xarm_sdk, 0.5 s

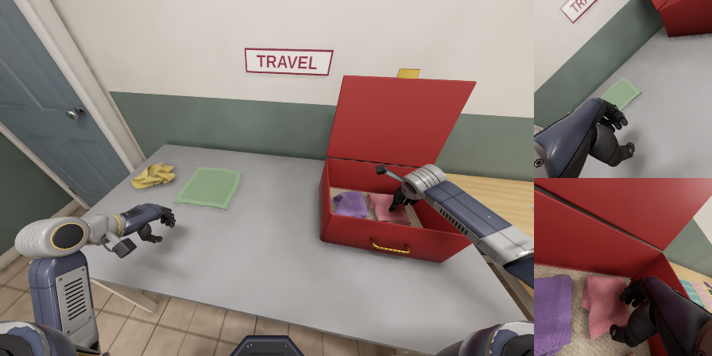R 543 -476 887, 1 -1 -100, 70 -71 2, 47, tips 15 16 124, 21 78 126, 4 79 125, -12 80 121, -27 82 110. L 405 307 932, 13 -5 -99, -93 34 -14, 32, tips 15 -23 124, 21 -70 125, 4 -71 125, -13 -71 122, -28 -73 110. Base. Head 0 42. Camera 116 -1 1405, 74 0 -67, 0 -100 0
right.set_servo_cartesian([543.0, -476.4, 887.5, 179.1, 0.1, 44.4])
right.set_gripper_position(414)
right.move_thumb(15.2, 16.4, 124.3)
right.move_index(20.8, 77.8, 125.6)
right.move_middle(4.3, 78.5, 125.2)
right.move_ring(-12.4, 79.9, 121.5)
right.move_little(-27.2, 81.8, 109.5)
left.set_servo_cartesian([404.9, 306.6, 931.7, -172.0, -0.2, -109.9])
left.set_gripper_position(286)
left.move_thumb(15.1, -23.2, 124.1)
left.move_index(20.9, -70.4, 125.2)
left.move_middle(4.2, -70.7, 125.3)
left.move_ring(-12.6, -70.7, 122.0)
left.move_little(-27.7, -72.7, 109.7)
base.move(0.0, 0.0, 0.0)
head.move(0.0, 42.0)

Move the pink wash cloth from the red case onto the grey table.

right.set_servo_cartesian([533.6, -488.3, 873.8, 178.8, 0.2, 24.1])
right.set_gripper_position(439)
right.move_thumb(15.3, 13.8, 124.3)
right.move_index(20.8, 79.3, 125.6)
right.move_middle(4.3, 79.0, 125.2)
right.move_ring(-12.4, 79.7, 121.5)
right.move_little(-27.1, 81.8, 109.5)
left.set_servo_cartesian([405.0, 306.5, 931.8, -172.0, -0.2, -109.9])
left.set_gripper_position(285)
left.move_thumb(14.9, -23.1, 124.5)
left.move_index(20.9, -70.2, 125.2)
left.move_middle(4.0, -71.2, 125.0)
left.move_ring(-13.1, -70.2, 122.0)
left.move_little(-27.8, -72.4, 109.4)
base.move(0.0, 0.2, 0.0)
